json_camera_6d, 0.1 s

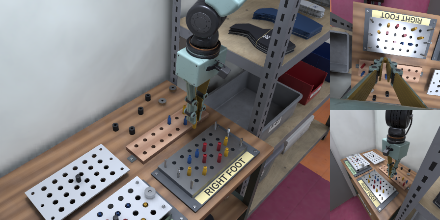R 91 15 1067, -4 73 68, -71 46 -53, 10. Base. Camera 1688, 1 -74 -68
{"arm": {"position": [0.091, 0.015, 1.067], "rotation": [0.700, 0.507, -0.503, -0.713, 0.460, -0.529], "gripper": 0.010}, "base": [0.000, 0.000, 0.000]}

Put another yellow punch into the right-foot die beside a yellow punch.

{"arm": {"position": [0.141, 0.025, 1.057], "rotation": [0.701, 0.492, -0.517, -0.713, 0.467, -0.523], "gripper": 0.008}, "base": [0.000, 0.000, 0.000]}
